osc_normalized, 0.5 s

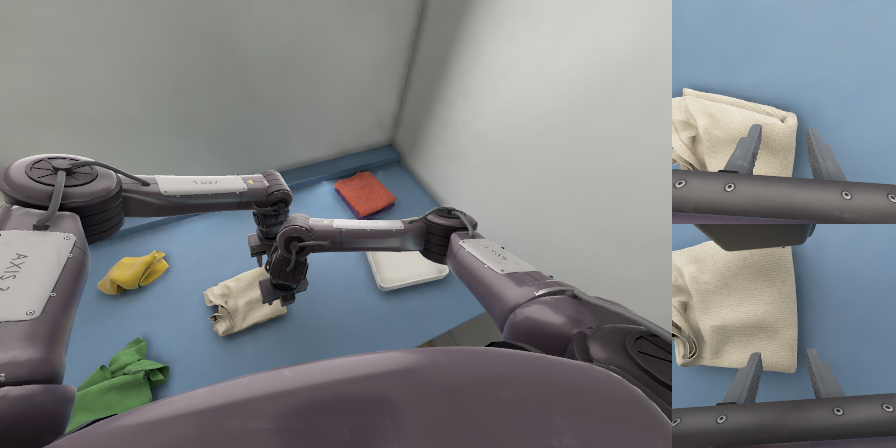R 357 110 64, 6 27 -96, 25 -94 -25, 46. L 478 142 64, -6 24 -97, 24 -94 -25, 46. Base. Camera 129 -10 690, 59 -10 -81, -16 -99 0

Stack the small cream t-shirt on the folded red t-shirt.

[0.005, -0.007, -0.003, 0.000, 0.000, 0.000, 0.16, 0.001, -0.003, 0.000, 0.000, 0.000, 0.000, 0.16, 0.000, 0.000, 0.000]
